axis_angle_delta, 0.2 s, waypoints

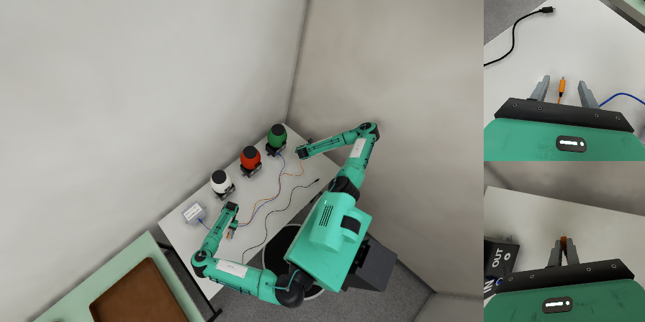R 375 -584 841, 10 -56 -82, -98 -19 0, 11. L 488 209 795, -21 64 -74, 95 31 1, 58. Base. Camera 210 264 2202, 32 -34 -88, -81 -59 -7

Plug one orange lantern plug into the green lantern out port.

right position: 1.3 0.7 -0.2; rotation: -0.03 -0.03 1.00 10.0; gripper: 0.0
base: 0.0 0.0 0.0
